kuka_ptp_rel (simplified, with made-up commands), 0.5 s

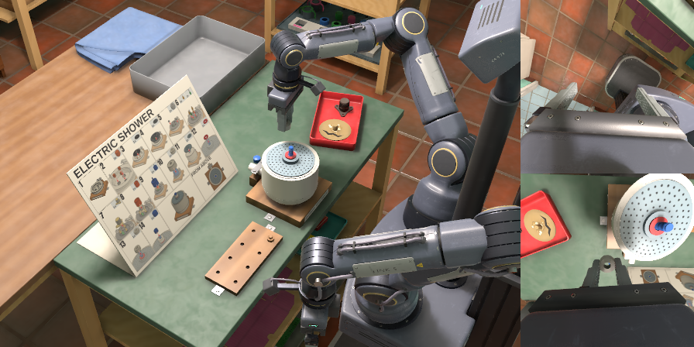R joints 16 46 67 84 -55 94 -133, 481 -92 162, 0 0 -100, -11 99 0, 27. L joints 17 -37 -20 135 -30 70 -2, 130 370 113, 0 0 -100, 42 -91 0, 110. Torso joints 416. Base. Camera -177 1031 1277, 39 -59 -71, -84 -55 0

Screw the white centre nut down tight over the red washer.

R: PTP_REL {A1 -8.85, A2 2.66, A3 10.18, A4 -0.61, A5 -0.10, A6 9.28, A7 -34.36}
R: GRIP(0.0)
L: PTP_REL {A1 0.00, A2 -0.03, A3 0.07, A4 -0.04, A5 0.03, A6 0.09, A7 0.01}
